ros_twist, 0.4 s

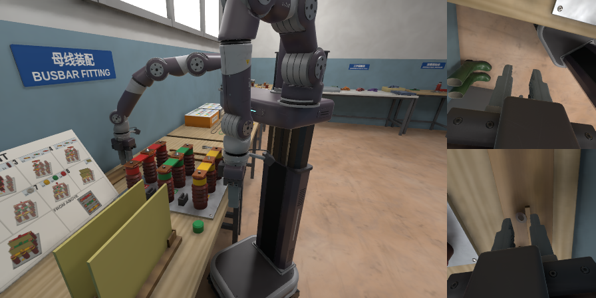R 536 -377 897, 1 0 -100, 70 -72 0, 26. L 324 226 983, 0 1 -100, -70 -72 0, 27. Base. Camera 618 631 1351, -49 -78 -39, -85 53 1

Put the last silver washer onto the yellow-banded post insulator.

right_twist: {linear: {x: 0.004, y: 0.002, z: -0.001}, angular: {x: 0.00, y: 0.00, z: 0.00}}
right_gripper: {position: 0.026}
left_twist: {linear: {x: 0.000, y: 0.000, z: 0.000}, angular: {x: 0.00, y: 0.00, z: 0.00}}
left_gripper: {position: 0.027}
cmd_vel: {linear: {x: 0.000, y: 0.000}, angular: {z: 0.000}}
